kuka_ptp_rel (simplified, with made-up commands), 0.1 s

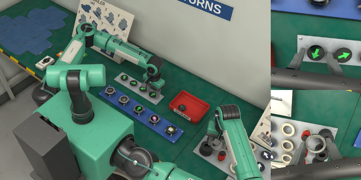R joints 120 85 -109 129 -80 97 -155, 398 -402 133, 0 0 -100, -34 94 0, 49. L joints 97 22 -103 102 94 -79 73, 542 32 28, 0 0 -100, 10 100 1, 53. Torso joints 510. Base. Camera -328 -562 1226, 52 42 -74, 62 -78 -2

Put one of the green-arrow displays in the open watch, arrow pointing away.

R: GRIP(38.9)
L: PTP_REL {A1 -0.04, A2 -0.13, A3 0.03, A4 -0.11, A5 0.05, A6 -0.08, A7 -0.50}
L: GRIP(49.1)
